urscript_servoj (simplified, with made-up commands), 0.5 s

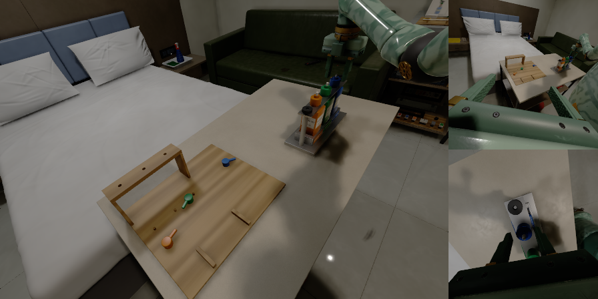R joints -27 42 98 65 78 -137 -71, -76 -754 186, -1 -1 -100, -57 82 0, 46. L joints 38 51 -25 125 -93 69 -54, 395 108 425, 14 -93 -35, -99 -13 -6, 110. Torso joints 434. Base. Camera 350 -117 509, -1 -74 -67, -99 12 -12
right: servoj([-0.4760, 0.7245, 1.7055, 1.1335, 1.3551, -2.3873, -1.2438])
right: rq_move(149)
left: servoj([0.6649, 0.8894, -0.4305, 2.1797, -1.6261, 1.2086, -0.9456])
left: rq_move(0)
set_torso([0.434])
set_base([0.000, 0.000, 0.0000])

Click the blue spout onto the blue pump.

right: servoj([-0.6189, 0.7366, 1.6415, 1.4160, 1.6211, -2.4822, -0.9148])
left: servoj([0.6671, 0.8885, -0.4318, 2.1784, -1.6270, 1.2093, -0.9449])
set_base([0.000, 0.000, 0.0001])
